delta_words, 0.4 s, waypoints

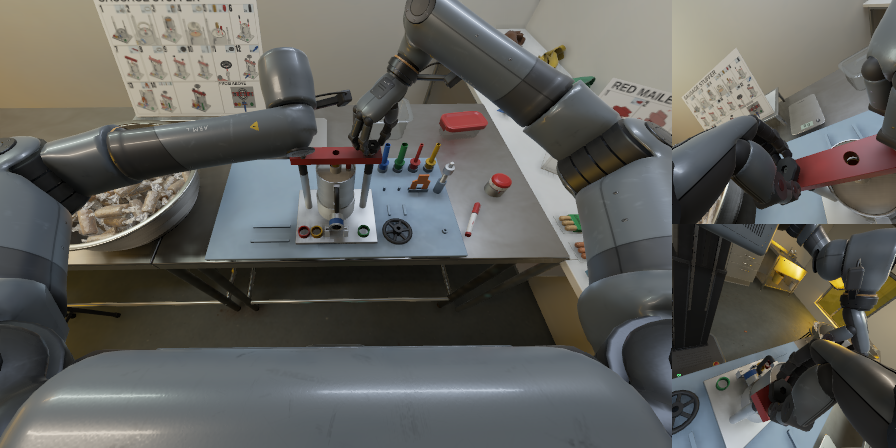R 85 380 450, 0 100 0, -86 0 -50, 31, tips 17 22 124, 26 70 126, 6 69 125, -13 40 67. L -86 381 450, 1 100 0, 33 0 -94, 31, tips 17 -18 124, 25 -66 125, 6 -66 125, -13 -41 66. Base. Head 0 58. Camera 652, 0 85 52, 100 0 0

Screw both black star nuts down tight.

R right 1 near 2 cw 51 tipright 1 close 18t502517496i499490497m500492496r500500495 L right 1 near 4 cw 50 close 17t501488498i499508498m500505498r500500498 B500500500
